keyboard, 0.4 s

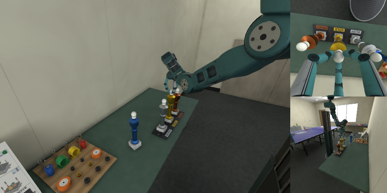R 192 418 877, -1 100 0, -82 -1 -57, 26, tips 0 -21 154, 19 11 153, -19 11 154. Base. Camera 697, 0 47 88, 100 -1 0

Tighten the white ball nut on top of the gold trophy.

> r10 e29 x16 thumb 0 -2 0 index 0 -1 0 middle 0 0 -1
